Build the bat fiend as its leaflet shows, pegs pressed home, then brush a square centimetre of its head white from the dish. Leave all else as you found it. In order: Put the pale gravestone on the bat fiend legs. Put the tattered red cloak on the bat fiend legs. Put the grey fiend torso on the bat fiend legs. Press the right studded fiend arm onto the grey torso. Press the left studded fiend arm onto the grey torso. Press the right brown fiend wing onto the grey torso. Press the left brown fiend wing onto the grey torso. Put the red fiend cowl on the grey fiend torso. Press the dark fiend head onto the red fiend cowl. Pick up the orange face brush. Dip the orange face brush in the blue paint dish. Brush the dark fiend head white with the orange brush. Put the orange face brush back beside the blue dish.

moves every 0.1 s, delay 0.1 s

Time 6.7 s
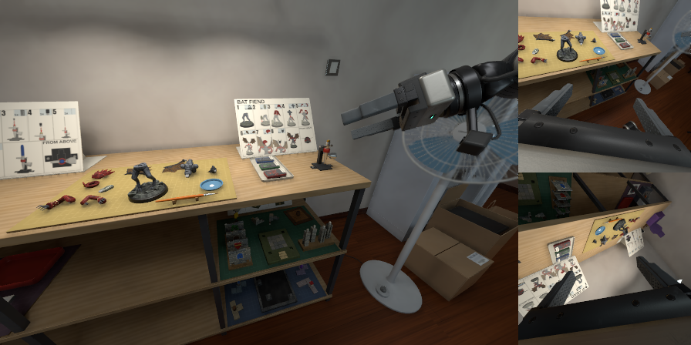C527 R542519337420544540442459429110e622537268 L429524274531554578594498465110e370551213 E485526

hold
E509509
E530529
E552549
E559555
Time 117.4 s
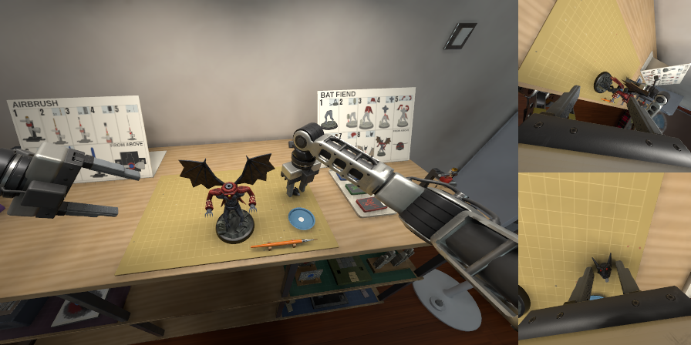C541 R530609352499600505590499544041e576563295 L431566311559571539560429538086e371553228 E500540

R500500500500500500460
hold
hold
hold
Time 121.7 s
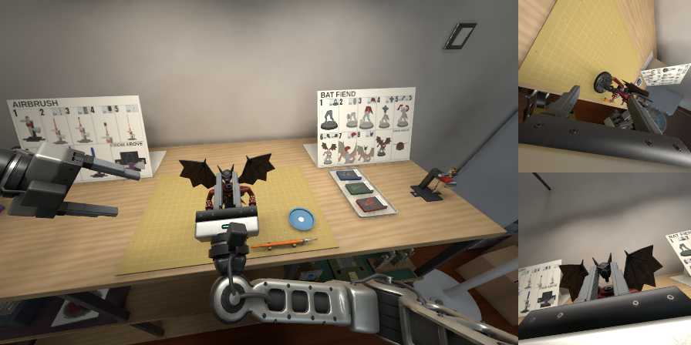C541 R481562322489466593599500512022e557596269 L431566311559571539560429538086e371553228 E500540

R501507499
R500506500
R500504500
R500502500
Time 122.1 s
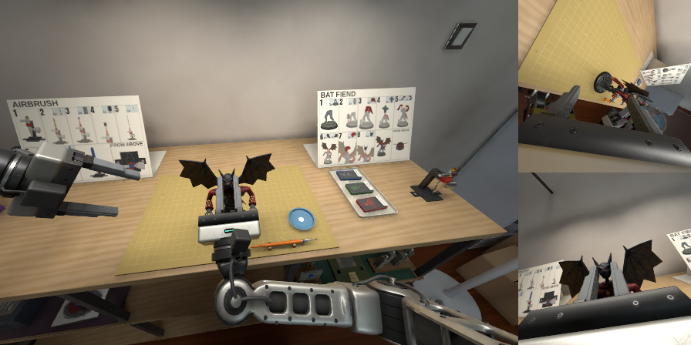C541 R481564321488463592599501514022e559596268 L431566311559571539560429538086e371553228 E500540

hold
R500501500500500500500
hold
hold
R500502500
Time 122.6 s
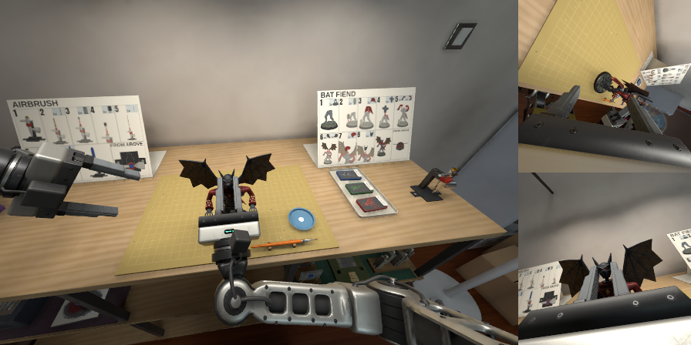C541 R481565321487463592599501514022e559596268 L431566311559571539560429538086e371553228 E500540

R500505500
R500506500
R500506500
hold
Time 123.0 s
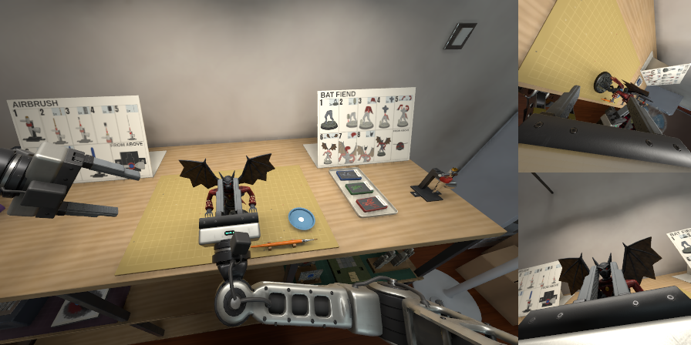C541 R481566321488463592599502514022e559597268 L431566311559571539560429538086e371553228 E500540

hold
R500503500
R500501500
R501500500
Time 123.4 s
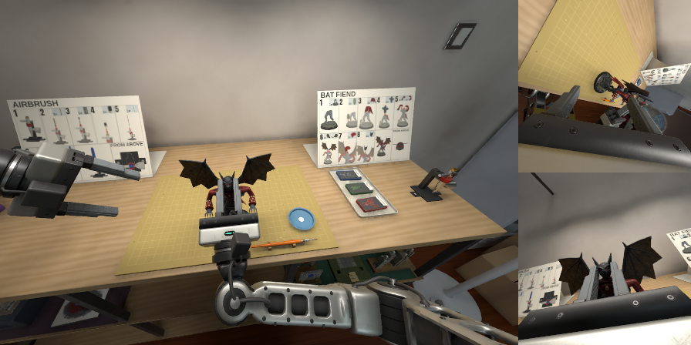C541 R481566322488462592599502514022e559597268 L431566311559571539560429538086e371553228 E500540

R501498500
hold
R500497500
hold
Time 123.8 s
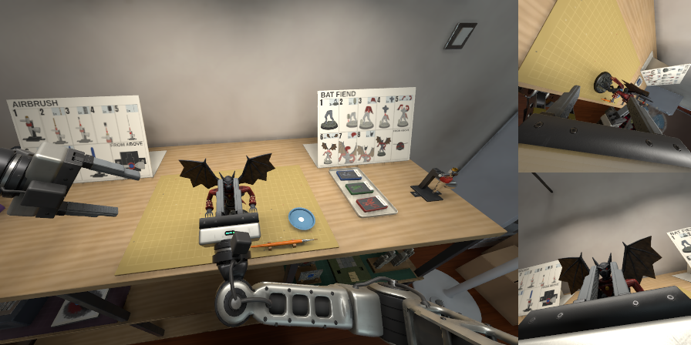C541 R481566321487464592599502514022e559597268 L431566311559571539560429538086e371553228 E500540

hold
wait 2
R500498500
hold
R500499500501500500515
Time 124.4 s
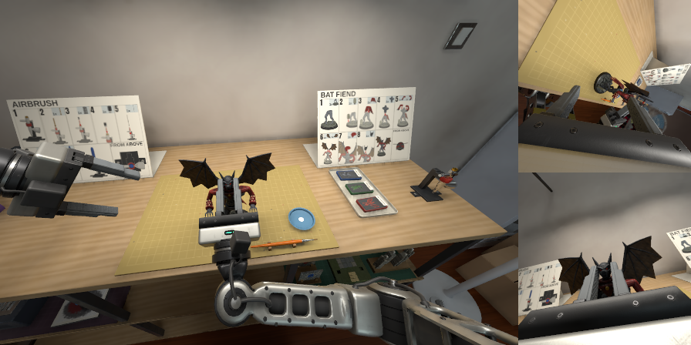C541 R481566321488464592599501514022e559597268 L431566311559571539560429538086e371553228 E500540

hold
hold
hold
hold
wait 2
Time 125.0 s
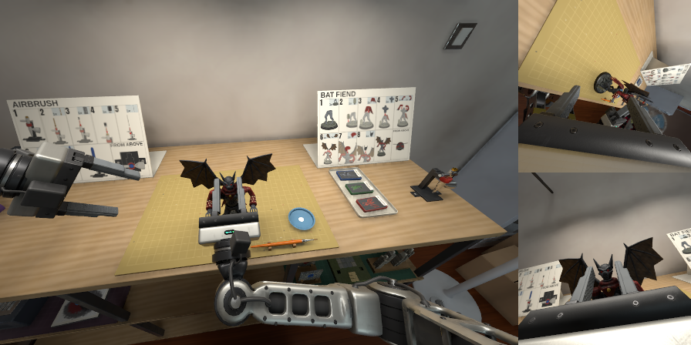C541 R481566321488463592599501514037e559597268 L431566311559571539560429538086e371553228 E500540

hold
R501504492
R503507483500499500500e505503494
R507508475500495499500e517502493
R512507474498489498500e532498493
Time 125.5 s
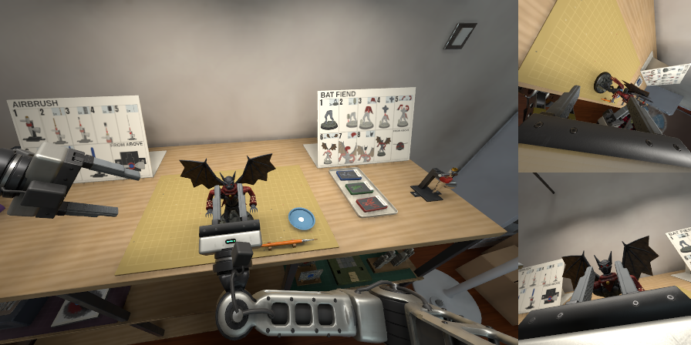C541 R482567317486463592599501515037e560597267 L431566311559571539560429538086e371553228 E500540

R524507489494482498500e556486499
R535507507489478498491e576469505
R541507521484479499500e579456505
R541507527479482501500e571449501
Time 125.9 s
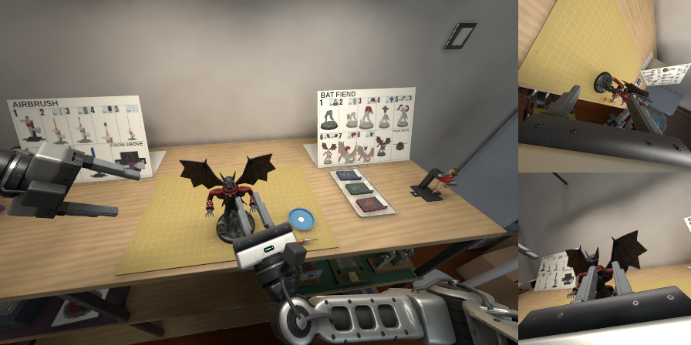C541 R493571314460475588591502541028e583591266 L430566311559571539560429538086e371553228 E500540

R538507528475487503500e557449497
R535508525473491505500e543452495
R530509522472496506500e532458496
R527509519472499507500e523463497
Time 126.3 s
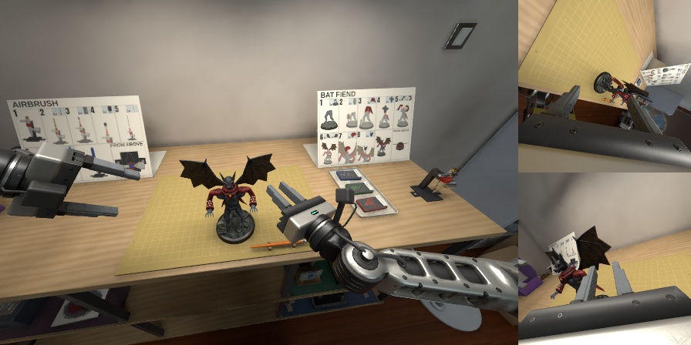C541 R509574326445505584582525552028e608570265 L431566311559571539560429538086e371553228 E500540

R523509515472501508500
R521509513472503508500
R519508510472505508500
R516508507472506508500
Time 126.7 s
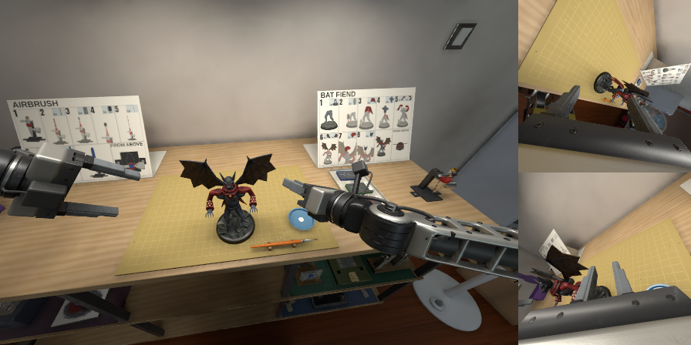C541 R519578332445532577578553534028e616556264 L431566311559571539560429538086e371553228 E500540

R514509504473507508500
R512509503473509508500
R510509500473510508500
R509508499473510508500e500486506
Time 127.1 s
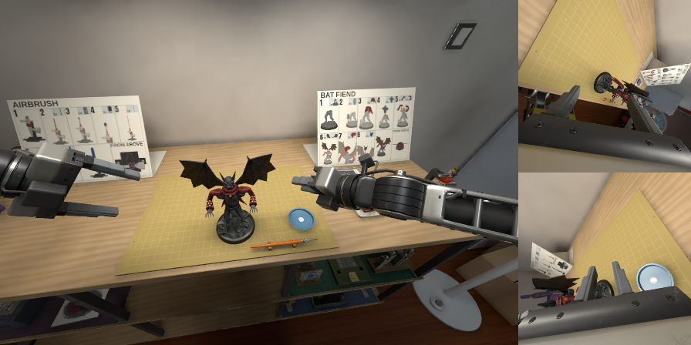C541 R525581334448554566572570499028e618548265 L431566311559571539560429538086e371553228 E500540

R507507497474510508500
R506507495474511507500
R505508494474512507500
R504508493474513506500
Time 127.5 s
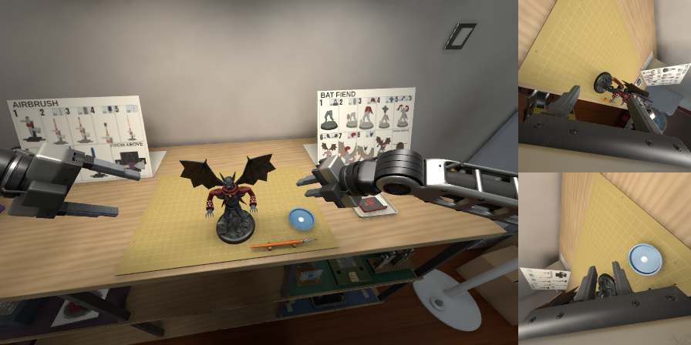C541 R528584332450571550560569461028e617543268 L431566311559571539560429538086e371553228 E500540

R502507491474513506500
R501506489475513506500
R500507487475513505500
R499508486475513504500
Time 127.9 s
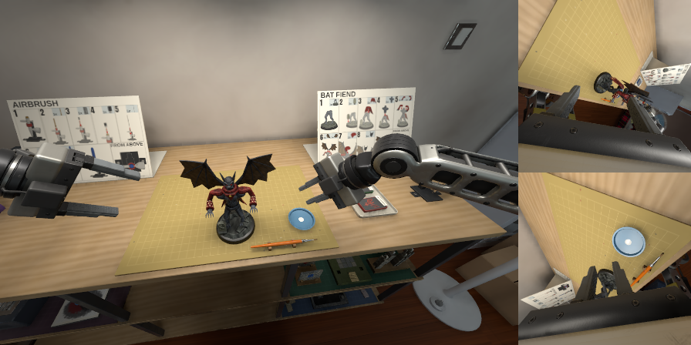C541 R529587328451582530543552426028e616543271 L431566311559571539560429538086e371553228 E500540

R497507485475513504500e494498509
R496508483474513503500
R494509480474513502500
R491510477476513502500
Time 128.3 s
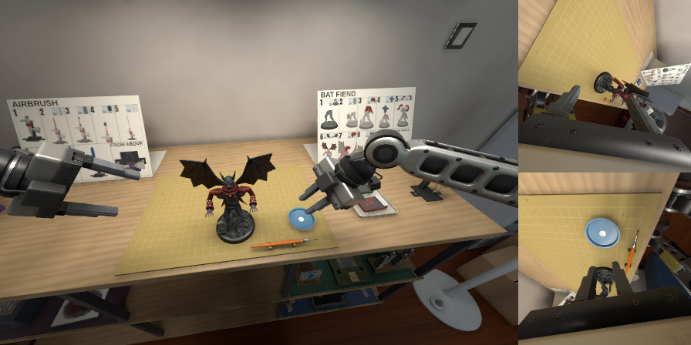C541 R528590321450587507524521405028e613542274 L431566311559571539560429538086e371553228 E500540

R487514473483509501500
R483517471491504501500
R484517477
R488513487
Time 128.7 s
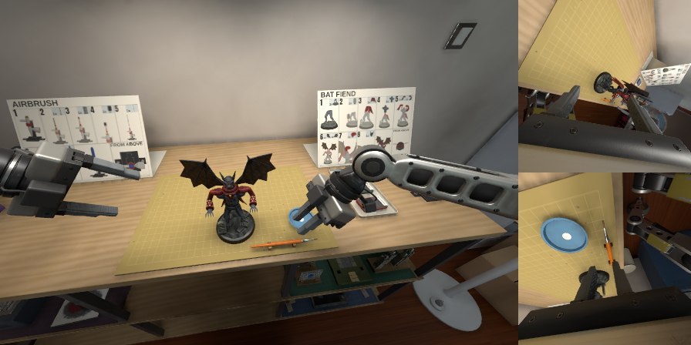C541 R522597310449586493513500401028e611546276 L431566311559571539560429538086e371553228 E500540

R493508494
hold
R500501499500500500500
hold
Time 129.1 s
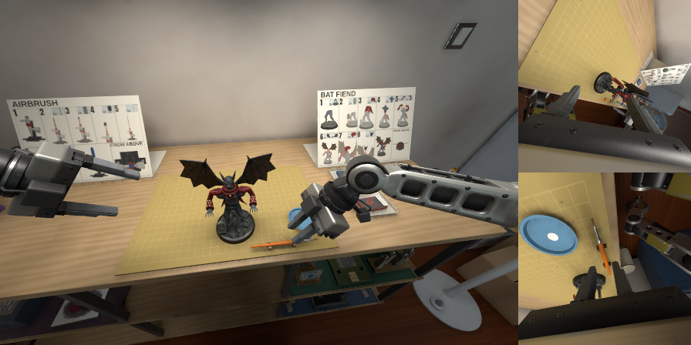C541 R519600307449586494513500401028e610548277 L431566311559571539560429538086e371553228 E500540

R500500500
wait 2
R496505500
R493511499
R490516498500501499500
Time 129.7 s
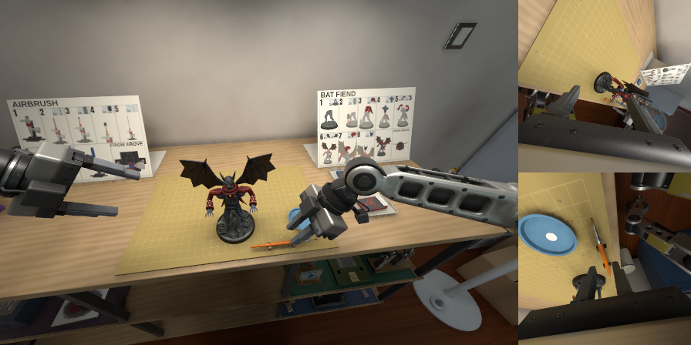C541 R518601307449586493513500401028e610548277 L431566311559571539560429538086e371553228 E500540

R489517498
R490516499
R493512499
R496507500
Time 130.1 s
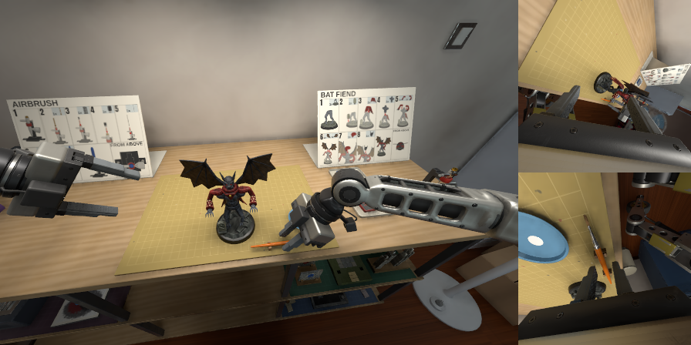C541 R514608306449586494512500401028e607552279 L431566311559571539560429538086e371553228 E500540

hold
R500501500
R500500500500500500472
R500500500
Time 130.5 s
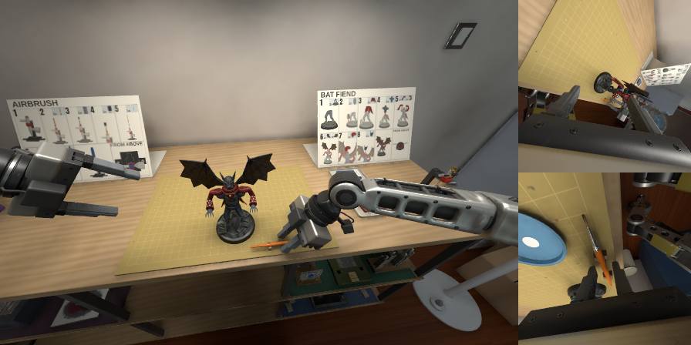C541 R513609306449586494512500401028e606553280 L431566311559571539560429538086e371553228 E500540

R500500500
hold
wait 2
R500492500e501493502
R501483501500500501500
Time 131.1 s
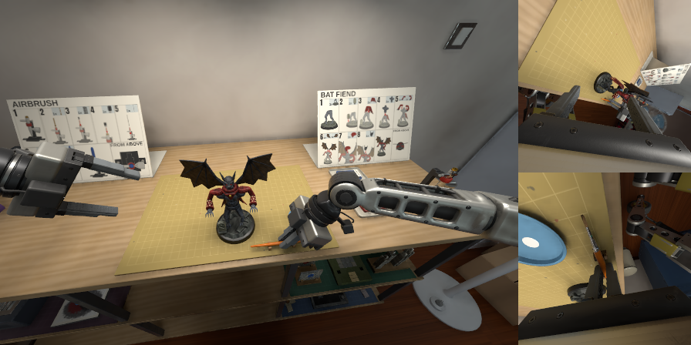C541 R513609306449586494512500401007e606553280 L431566311559571539560429538086e371553228 E500540

R506477509499501505500
R512477517498502510500
R515479525497503518500
R514481529497504525500
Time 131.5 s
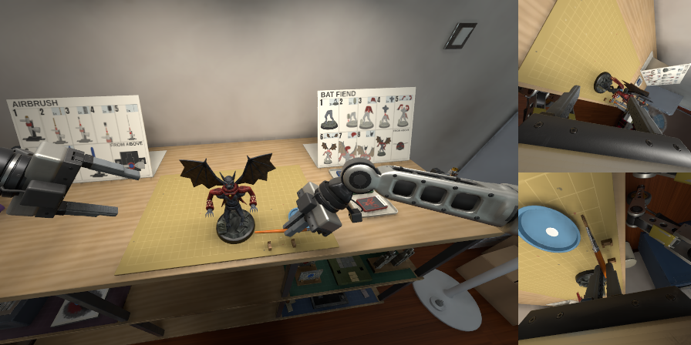C541 R516599311440580493510499401007e609549278 L431566311559571539560429538086e371552228 E500540

R508481529497503528500
R501480525498501528500
R492479518498499528500
R486482511499498527500
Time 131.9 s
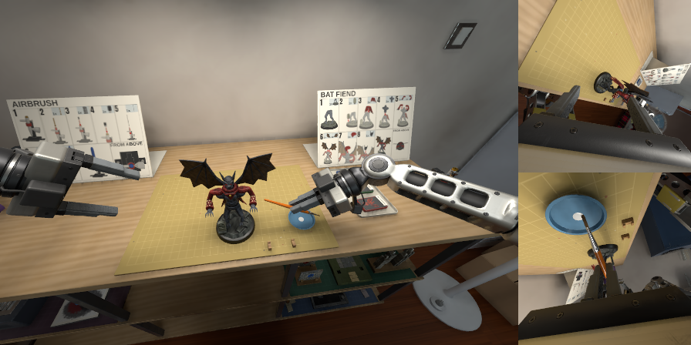C541 R519591323413549493507499400007e612555271 L431566311559571539560429538086e371552228 E500540

R486492505499497522500
R489502501499497516500
R493504499500498509500
hold
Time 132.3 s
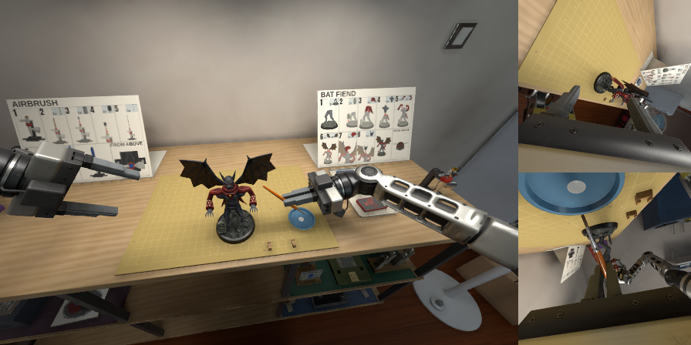C541 R514588325403522488512500401007e607565271 L431566311559571539560429538086e371552228 E500540

R499500500
hold
hold
R500504500
R499508499
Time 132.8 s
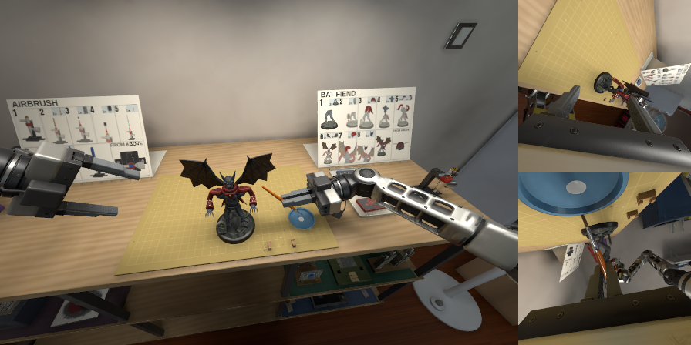C541 R513589325403521488512500401007e606567272 L431566311559571539560429538086e371552228 E500540

R499510499
R500509500
R500508500
R499506500
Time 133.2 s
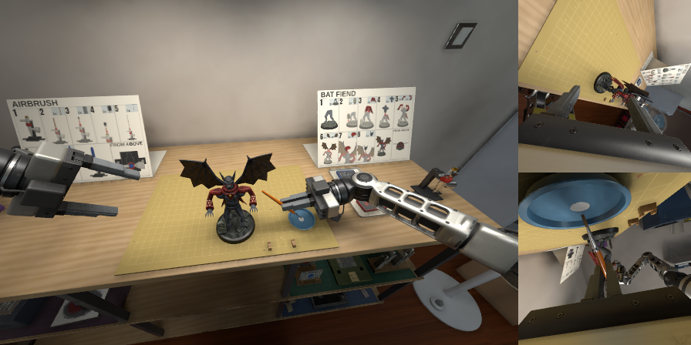C541 R513593325403521488512500401007e605568271 L431566311559571539560429538086e371552228 E500540

R500504500
hold
hold
R500502500
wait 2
R501494500
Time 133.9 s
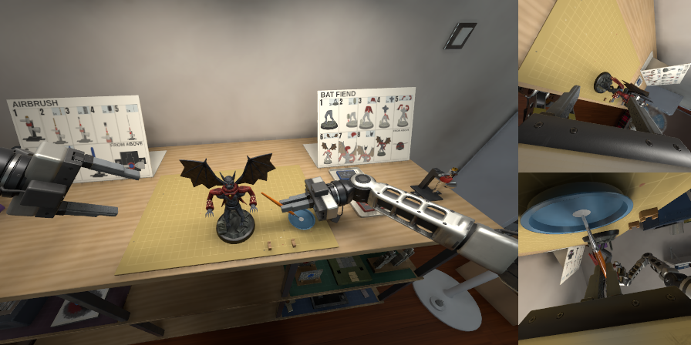C541 R513594325403522488512500401007e604569271 L431566311559571539560429538086e371552228 E500540

R500486499
R497474497e507488501
R493467493e508485502
R486460487500499500500e507484503
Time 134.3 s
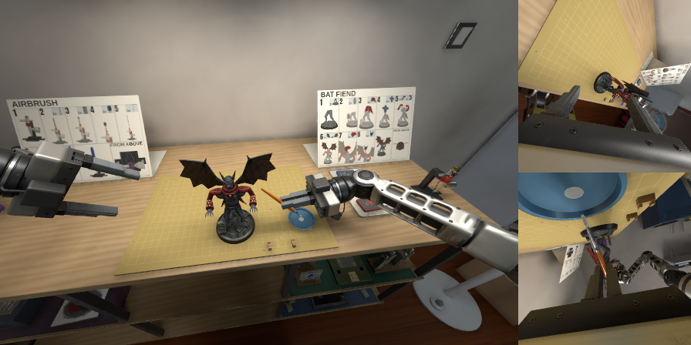C541 R512588324403521488512500401007e606566271 L431566311559571539560429538086e371552228 E500540

R478454482500498501500e504484506
R473452479502495500500
R470454478504491499500
R467456479505488500500
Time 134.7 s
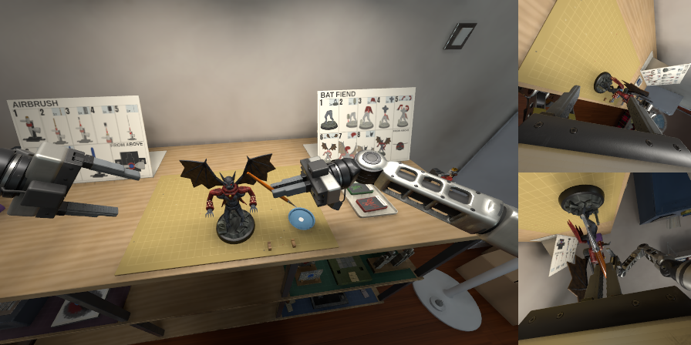C541 R504569317404522485516501401007e608559274 L431566311559571539560429538086e371553228 E500540

R464458481505486500500
R460461483506485501500
R457465487507485502500
R457473493507486504500
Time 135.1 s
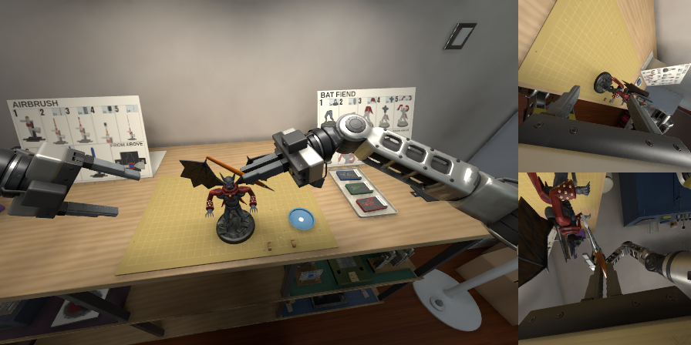C541 R488551309408524468535509407007e597554287 L431566311559571539560429538086e371553228 E500540

R459481499507488505500e454493526
R470493502505491505500e465498516
R482501503504495505500e478502508
R492504503502498503500e490505502
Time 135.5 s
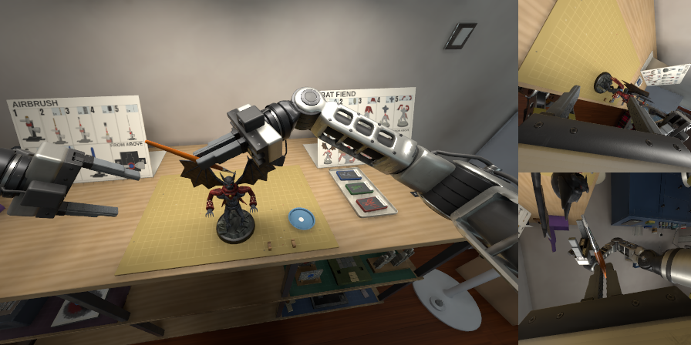C541 R472543307414522453551520416007e579551299 L431566311559571539560429538086e371553228 E500540

R497502502501499501500
hold
hold
R500500500
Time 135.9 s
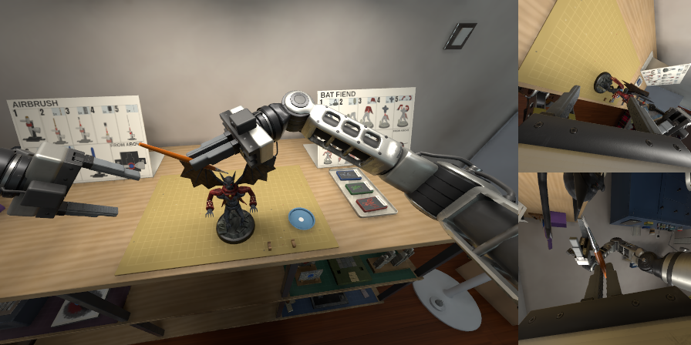C541 R469544308415521452552524418007e575552299 L431566311559571539560429538086e371553228 E500540

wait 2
R502503502
R504506503
R505508505
R506509506
R507510507
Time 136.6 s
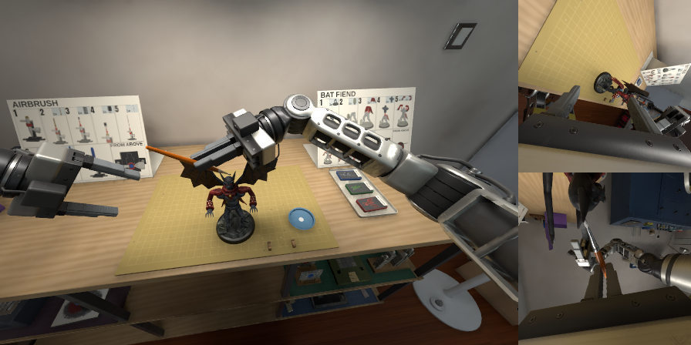C541 R470546309415521452552524418007e576553299 L431566311559571539560429538086e371553228 E500540

R507510507
R506509506
R506510506
R507510507
